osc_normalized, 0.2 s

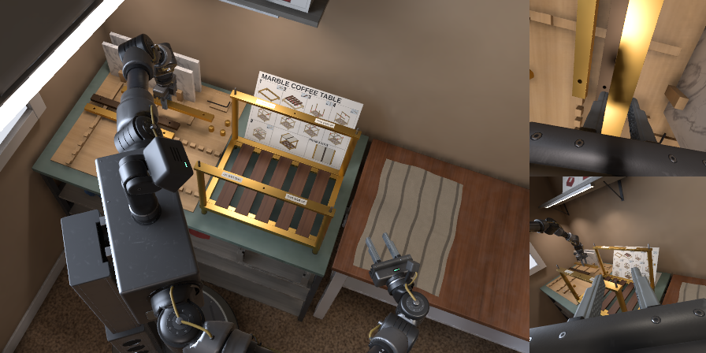R 626 -150 526, 1 99 -14, 100 -1 -1, 40. L 198 766 119, -4 -9 -99, 61 78 -10, 30. Base. Camera 97 -563 1849, 19 45 -87, 95 -30 5

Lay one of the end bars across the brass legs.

[0.000, 0.000, 0.000, 0.000, 0.000, 0.000, 0.28, 0.264, -0.044, 0.139, -0.001, -0.020, -0.003, 1.00, 0.000, 0.000, 0.000]
